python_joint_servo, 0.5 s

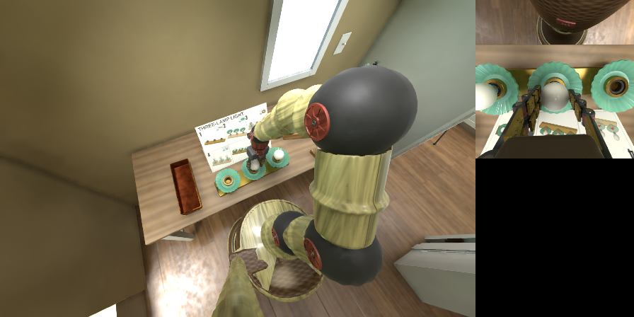R joints -1 -9 40 120 0 29 167, 388 8 132, 1 0 -100, -26 97 -1, 56. Torso joints 248. Base. Camera 38 178 901, 46 -10 -88, -21 -98 0
arm.servo_j([-0.022, -0.161, 0.698, 2.093, -0.007, 0.499, 2.911])
arm.gripper.move(0.056)
torso.move(0.248)
base.move(0.000, 0.000, 0.000)

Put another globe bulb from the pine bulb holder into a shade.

arm.servo_j([-0.024, -0.162, 0.697, 2.094, -0.009, 0.502, 2.913])
arm.gripper.move(0.066)
